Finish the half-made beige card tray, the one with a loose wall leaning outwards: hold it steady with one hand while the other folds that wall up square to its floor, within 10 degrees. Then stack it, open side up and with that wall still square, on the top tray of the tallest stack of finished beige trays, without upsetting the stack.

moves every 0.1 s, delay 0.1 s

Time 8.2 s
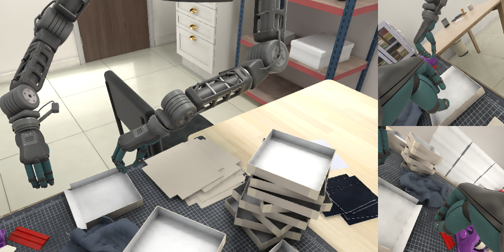C535 R405652403511597478543476413000t515538625i521550625m504551626r488551622e385589519 L455654421479597492592522532021t515471624i521435626m504435625r488435622e557600485

Rt500505500
R500500500t501505498i500497499m500498499 L501500500500500500500
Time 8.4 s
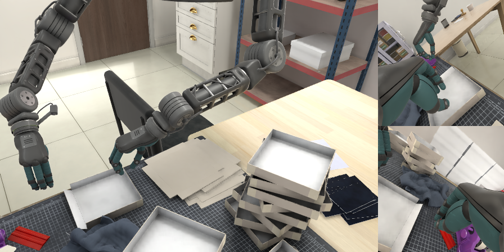C535 R405653402511597478543476413000t515540625i521551626m504551626r488551622e386589519 L454654421478597493592523531021t515471624i521435626m504435625r488435622e557600485

Rt502518493i499489496m500494497 L500500500
R499500500t503523490i499486494m500493496
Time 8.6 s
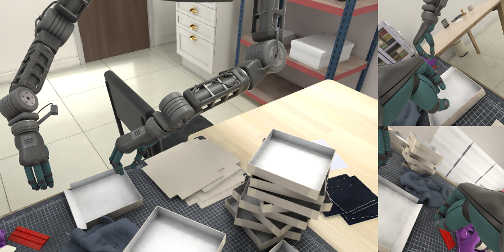C535 R405653402511597478543476413000t515542624i521551625m504549625r488551622e386589519 L455654421479597493592523531021t515471624i521435626m504435625r488435622e557600485

R500500499t502513495i499491496m500497498
R505500494502500501500t501503499i499496499m500501500 L501504500
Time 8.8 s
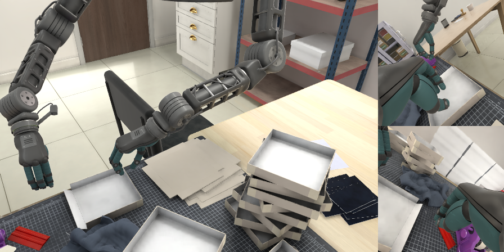C535 R405653402511597478543476413000t515544623i522550625m504548624r488551622e386589518 L454654421479597493592523531021t515471624i521435626m504435625r488435622e557600485

R509502489505501502500t500500499i499498499 L502509500
R513509485507501503500i500498499 L502516500
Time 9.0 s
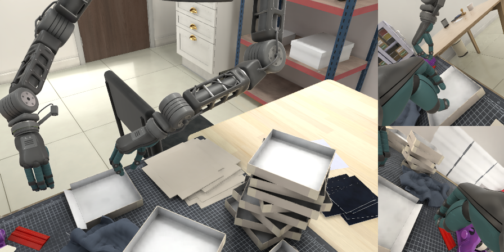C535 R406653400509598482543479412000t515542624i521551626m504550625r488551622e387588515 L455656421479597493592523531021t515471624i521435626m504435625r488435622e557600485

R514518485507501503500m500499500 L502520500
R511525489505500503500 L502522501
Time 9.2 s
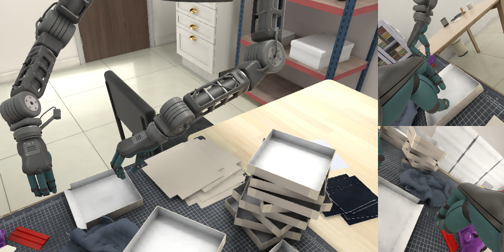C535 R409657397507599487543485411000t514540624i521548625m504550624r488551622e391588510 L455660421479597493592523532021t515471624i521435626m504435625r488435622e556600486

R507529493503500502500 L502522501
R503528496502500501500t501504499 L501520501
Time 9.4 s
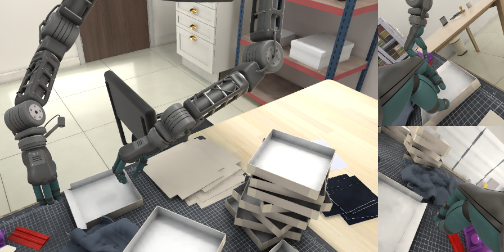C535 R411663396506599489543488411000t514540624i521548625m504549625r488551622e395589505 L456665421479597493592523532021t515471624i521435626m504435625r488435622e554600486

R501525498 L500516500
R500519499 L499512500
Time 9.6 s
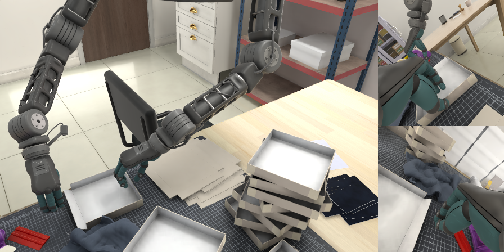C535 R411669395505599490544489411000t514539624i521548625m504549625r488551622e399590503 L456669421479597493592523532021t515471624i521435626m504435625r488435622e553600486

R500515500500500501500t501504499 L500510500
R500511500 L500508500
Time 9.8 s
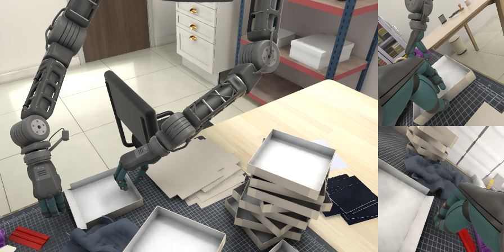C535 R411672395505599490544489411000t514539624i521548625m504549625r488551622e401590501 L456671421479597493592523531021t515471624i521435626m504435625r488435622e552600486

R501507500i500501500 L500505500
R500503499
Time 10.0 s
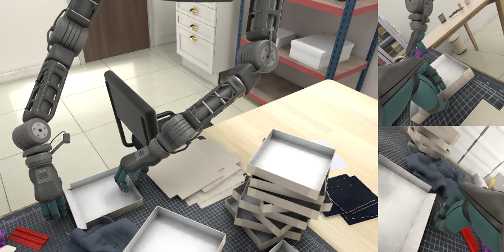C535 R411674395504599491544490411000t514539624i521548625m504549625r488551622e402590501 L456672421479597493592523531021t515471624i521435626m504435625r488435622e551600486

hold
Rt501503499
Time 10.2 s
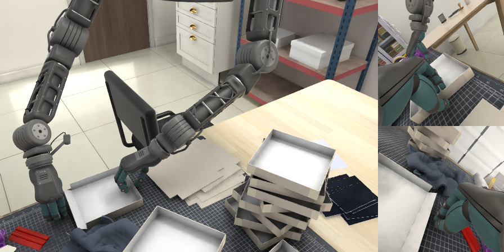C535 R411674395504599491544490411000t514539624i521548625m504549625r488551622e403590500 L456672421479597493592523531021t515471624i521435626m504435625r488435622e551600486

hold
Lt500495500i500506500m500504500r500505500
Ri500502500
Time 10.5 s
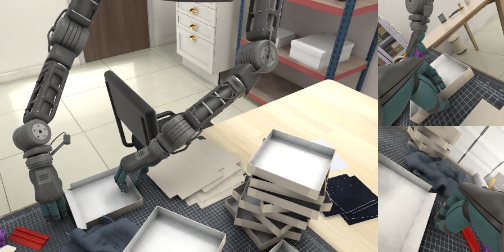C535 R411674395504599491544490411000t514539624i521548625m504549625r488551622e403590500 L456672421479597493592523531019t515470624i521436626m504436625r488436622e551600486

Lt500495500i500506500m500505500r500505500
Lt500496500i500506500m500505500r500506500
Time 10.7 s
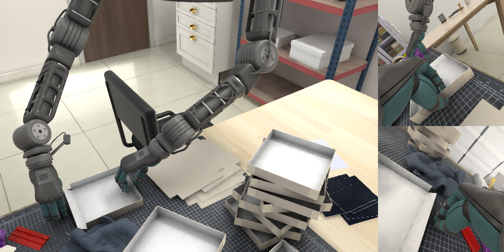C535 R411674395504599491544490411000t514539624i521548625m504549625r488551622e403590500 L456672421479597493592523531012t515467624i521441626m504439625r488440622e551600486

Lt500496500i500506500m500505500r500505500
Lt500496500i500506500m500505500r500506500
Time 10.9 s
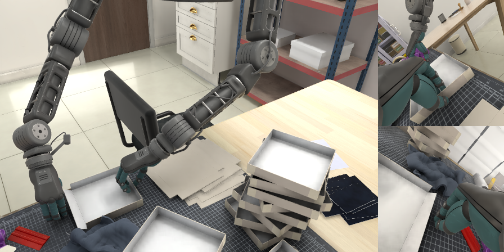C535 R411674395504599491544490411000t514539624i521548625m504549625r488551622e403590500 L456672421479597493592523531006t515465624i521444626m504442625r487443622e551600486

Ri501502500 Lt500496500i500506499m500505500r500506500
Lt500495500m500505500
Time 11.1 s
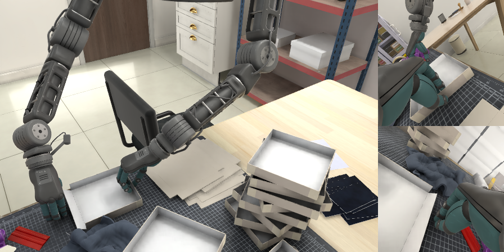C535 R411674395504599491544490411000t514539624i521548625m504549625r488551622e403590500 L456672421479597493592523532002t515463625i521447626m504445625r487446622e551600486

Lt500499499i500503499m500500499r500506500
Lt500493497i499505498m500500499
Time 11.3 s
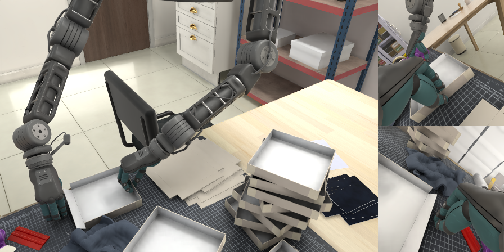C535 R411674395504599491544490411000t514539624i522548625m504549625r488551622e403590500 L456672421479597493592523532000t515462625i521447626m504448625r487449622e551600486

Lt501487495i499509497m500501499
Lt502483494i499510496m500503499
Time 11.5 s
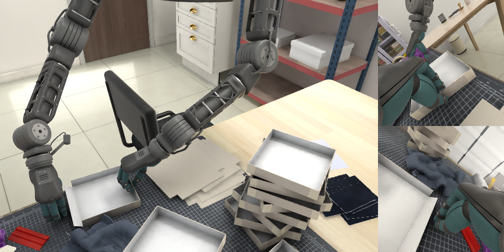C535 R411674395504599491544490411000t514539624i522548625m504549625r488551622e403590500 L456672421479597493592523532000t515461624i521448626m504447624r487451622e551600486

Li499510496r501503498
Li499511495m500502499r501505498
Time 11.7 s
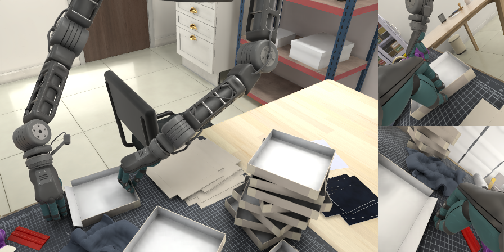C535 R411674395504599491544490411000t514539624i522548625m504549625r488551622e403590500 L456672421479597493592523532000t515460624i521448626m504448624r487451622e551600486

Lm500502499
Lr501503498
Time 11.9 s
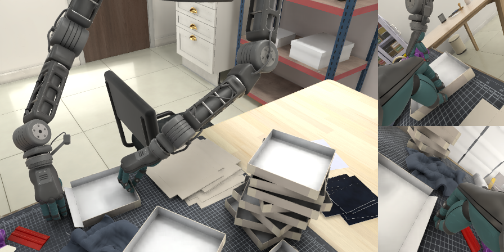C535 R411674395504599491544490411000t514539624i522548625m504549625r488551622e403590500 L456672421479597493592523531000t516460624i521448626m504449624r487452622e551600486

Lr501503498
hold
